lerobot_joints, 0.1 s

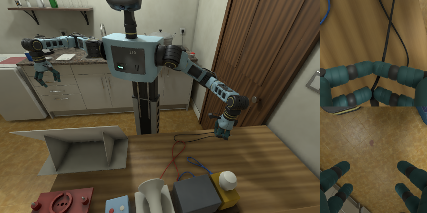R joints 95 126 -86 127 92 -98 14, 235 -500 261, 0 -1 -100, 98 -22 0, 64, tips 19 -40 131, 19 40 131, -19 40 131, -19 -39 131. L joints -42 42 54 107 64 -102 -19, 228 547 113, 0 -12 -99, -100 -3 0, 0, tips 19 4 110, 19 -7 111, -19 -10 108, -19 8 109. Torso joints 818. Base. Camera 815 388 697, -76 -22 -61, -29 96 2
{"right_j1.pos": 95.1, "right_j2.pos": 125.8, "right_j3.pos": -86.1, "right_j4.pos": 126.7, "right_j5.pos": 92.0, "right_j6.pos": -98.1, "right_j7.pos": 13.6, "right_grip.pos": 57, "right_thumb_x.pos": 18.6, "right_thumb_y.pos": -39.9, "right_thumb_z.pos": 131.3, "right_index_x.pos": 18.6, "right_index_y.pos": 40.0, "right_index_z.pos": 131.1, "right_middle_x.pos": -18.6, "right_middle_y.pos": 40.2, "right_middle_z.pos": 131.0, "right_ring_x.pos": -18.6, "right_ring_y.pos": -39.4, "right_ring_z.pos": 131.5, "left_j1.pos": -42.0, "left_j2.pos": 42.2, "left_j3.pos": 53.7, "left_j4.pos": 107.2, "left_j5.pos": 64.3, "left_j6.pos": -102.1, "left_j7.pos": -19.1, "left_grip.pos": 0, "left_thumb_x.pos": 18.6, "left_thumb_y.pos": 4.4, "left_thumb_z.pos": 110.1, "left_index_x.pos": 18.6, "left_index_y.pos": -6.6, "left_index_z.pos": 110.6, "left_middle_x.pos": -18.6, "left_middle_y.pos": -9.7, "left_middle_z.pos": 108.3, "left_ring_x.pos": -18.6, "left_ring_y.pos": 7.8, "left_ring_z.pos": 108.6, "t1.pos": 818.4, "forward.pos": 0.0, "left.pos": 0.0, "turn_left.pos": 0.0}

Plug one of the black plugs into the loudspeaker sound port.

{"right_j1.pos": 95.1, "right_j2.pos": 125.7, "right_j3.pos": -86.1, "right_j4.pos": 126.6, "right_j5.pos": 92.0, "right_j6.pos": -98.1, "right_j7.pos": 13.6, "right_grip.pos": 57, "right_thumb_x.pos": 18.6, "right_thumb_y.pos": -39.9, "right_thumb_z.pos": 131.2, "right_index_x.pos": 18.6, "right_index_y.pos": 40.0, "right_index_z.pos": 131.5, "right_middle_x.pos": -18.6, "right_middle_y.pos": 40.8, "right_middle_z.pos": 130.6, "right_ring_x.pos": -18.6, "right_ring_y.pos": -39.7, "right_ring_z.pos": 131.5, "left_j1.pos": -37.2, "left_j2.pos": 54.6, "left_j3.pos": 43.5, "left_j4.pos": 107.1, "left_j5.pos": 69.9, "left_j6.pos": -99.9, "left_j7.pos": -17.0, "left_grip.pos": 0, "left_thumb_x.pos": 18.6, "left_thumb_y.pos": -0.3, "left_thumb_z.pos": 107.0, "left_index_x.pos": 18.6, "left_index_y.pos": 0.4, "left_index_z.pos": 106.3, "left_middle_x.pos": -18.6, "left_middle_y.pos": -6.1, "left_middle_z.pos": 106.1, "left_ring_x.pos": -18.6, "left_ring_y.pos": 3.8, "left_ring_z.pos": 106.3, "t1.pos": 818.4, "forward.pos": 0.0, "left.pos": 0.0, "turn_left.pos": 0.0}
